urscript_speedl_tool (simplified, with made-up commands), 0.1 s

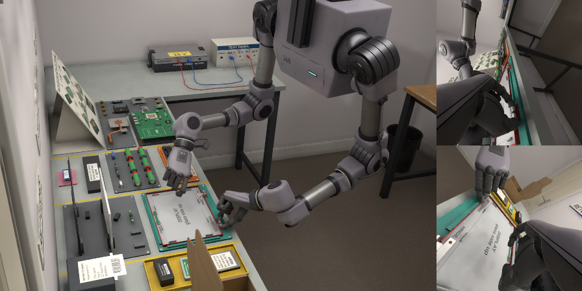R -96 920 1270, -36 92 -13, 15 -8 -99, 20, tips 15 22 109, 23 71 110, 5 43 74, -11 40 66, -27 38 59. L 60 958 1173, -58 79 -22, 51 14 -85, 10, tips 15 -28 124, 22 -62 125, 5 -45 63, -12 -43 56, -28 -40 51. Base. Camera 978, 3 51 86, 100 -5 0

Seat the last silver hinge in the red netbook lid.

right: speedl(in_tool([-0.130, 0.059, 0.059, 0.03, 0.41, -0.01]), a=5)
right: rq_move(230)
right: set_thumb([0.000, 0.010, 0.007])
right: set_index([-0.003, 0.018, 0.006])
right: set_middle([0.000, 0.000, 0.000])
right: set_ring([0.000, 0.000, 0.000])
right: set_little([0.000, 0.000, 0.000])
left: speedl(in_tool([0.000, 0.000, 0.000, 0.00, 0.00, 0.00]), a=5)
left: rq_move(255)
left: set_thumb([0.000, 0.000, 0.000])
left: set_index([0.000, 0.000, 0.000])
left: set_middle([0.000, 0.000, 0.000])
left: set_ring([0.000, 0.000, 0.000])
left: set_little([0.000, 0.000, 0.000])
set_base([0.000, 0.000, 0.00])
